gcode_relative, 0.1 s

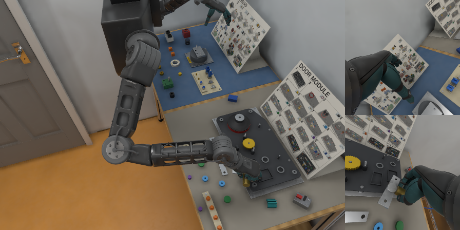R 370 -557 96, 0 0 -100, 97 -26 0, 21, tips 15 28 124, 24 65 126, 6 65 125, -10 42 56. L 417 252 254, 0 -1 -100, -98 20 0, 96, tips 15 12 123, 21 -106 124, 4 -106 125, -13 -107 122. Base. Camera 109 -1035 1097, 1 64 -77, 99 -10 -8

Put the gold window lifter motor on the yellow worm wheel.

T1 G91 G1 X1.4 Y10.5 Z1.6 A0.0 B0.0 C-4.1 S6.9
